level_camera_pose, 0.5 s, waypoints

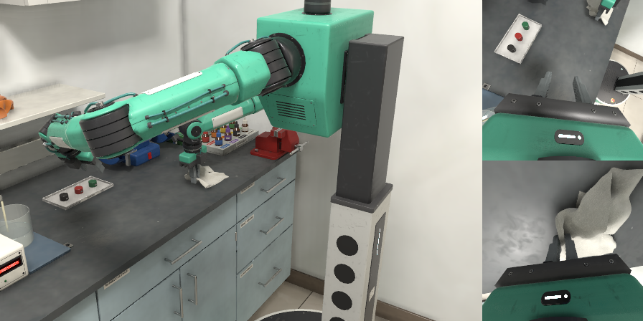R -165 812 1720, 4 100 7, 53 -8 85, 11. L -436 615 1377, 19 77 61, 96 0 -30, 45. Base. Camera 832, 0 39 92, 100 -1 0
R459703680504600507553492585011 L391654594519577561596500470045 B500500500

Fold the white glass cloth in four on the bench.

R458703678502600503553496585040
